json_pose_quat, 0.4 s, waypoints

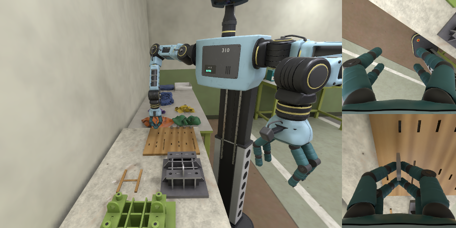R 194 -415 98, 0 0 -100, -72 69 0, 0, tips 18 -8 130, 19 7 130, -19 5 129, -19 -4 130. L 422 378 312, 0 0 -100, -24 -97 0, 63, tips 19 39 131, 19 -40 131, -19 -40 131, -19 40 131. Base. Camera 838 455 583, -63 -70 -35, -73 68 -3
{"right": {"position": [0.194, -0.415, 0.098], "rotation": [0.000, 0.394, -0.919, -0.002], "gripper": 0.000, "thumb": [0.018, -0.008, 0.130], "index": [0.019, 0.007, 0.130], "middle": [-0.019, 0.005, 0.129], "ring": [-0.019, -0.004, 0.130]}, "left": {"position": [0.422, 0.378, 0.312], "rotation": [0.002, -0.993, 0.121, 0.001], "gripper": 0.063, "thumb": [0.019, 0.039, 0.131], "index": [0.019, -0.040, 0.131], "middle": [-0.019, -0.040, 0.131], "ring": [-0.019, 0.040, 0.131]}, "base": [0.000, 0.000, 0.000]}

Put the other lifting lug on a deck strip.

{"right": {"position": [0.280, -0.275, 0.118], "rotation": [0.003, 0.395, -0.918, -0.013], "thumb": [0.018, 0.016, 0.115], "index": [0.019, -0.029, 0.102], "middle": [-0.019, -0.029, 0.103], "ring": [-0.019, 0.030, 0.102]}}
